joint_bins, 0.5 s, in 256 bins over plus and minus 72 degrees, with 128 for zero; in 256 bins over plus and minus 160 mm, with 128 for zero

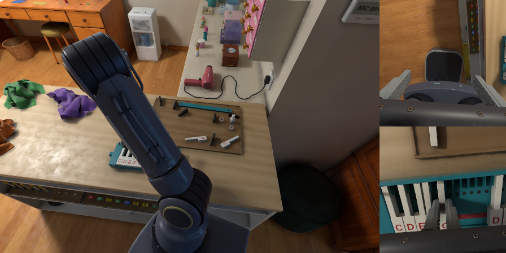R joints -3 37 -43 120 20 21 27, 344 -372 823, 1 -1 -100, -97 -24 -1, 9. L joints -37 18 3 86 -16 89 42, 374 45 1174, 0 0 -100, 0 -100 0, 110. Torso joints 528. Base. Head -68 52. Camera -1 -69 1535, 23 -57 -79, -93 -37 0

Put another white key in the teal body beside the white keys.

125 123 124 127 124 137 127 0 128 128 128 128 128 128 128 255 128 128 128 128 128 128
